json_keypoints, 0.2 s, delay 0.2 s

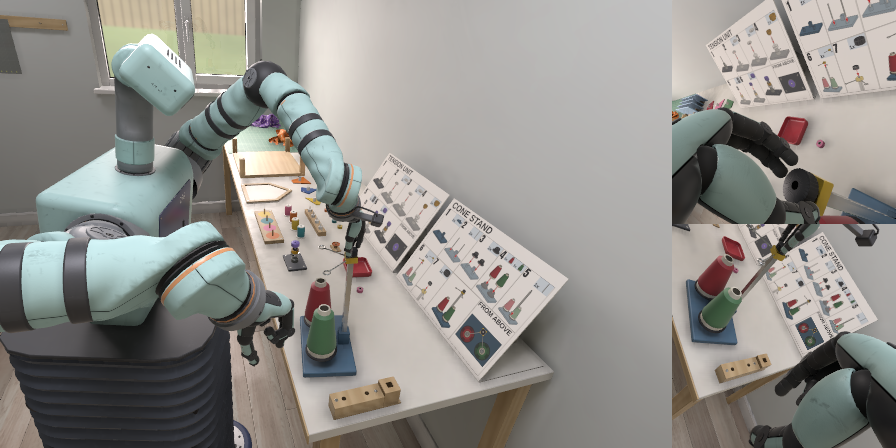R 330 -336 312, 0 0 -100, 69 72 0, 18, tips 13 18 104, 13 61 105, 5 37 62. L 469 -8 280, 0 0 -100, -36 -93 0, 31, tips 13 -18 104, 20 -62 105, 6 -61 105. Base. Camera 377 -724 701, 7 89 -46, 100 -3 8
{"right": {"points": [330.5, -336.5, 431.7, 317.2, -349.6, 311.6, 343.6, -322.3, 311.7], "thumb": [12.6, 18.0, 103.9], "index": [13.0, 60.6, 105.0], "middle": [5.4, 36.6, 61.8]}, "left": {"points": [468.8, -8.6, 400.3, 459.6, -32.4, 280.2, 478.2, 15.5, 280.3], "thumb": [12.8, -17.6, 104.4], "index": [19.8, -61.8, 105.1], "middle": [5.7, -61.2, 105.3]}, "base": [0.0, 0.0, 0.000]}

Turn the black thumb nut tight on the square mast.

{"right": {"points": [330.7, -336.9, 431.5, 317.3, -350.1, 311.5, 343.8, -322.6, 311.6], "thumb": [12.7, 18.6, 103.9], "index": [13.0, 60.5, 105.0], "middle": [5.4, 36.9, 62.0]}, "left": {"points": [468.9, -8.8, 399.3, 460.9, -27.7, 279.3, 476.9, 10.6, 279.3], "thumb": [12.9, -21.9, 104.4], "index": [19.8, -56.4, 105.1], "middle": [5.7, -56.6, 105.3]}}
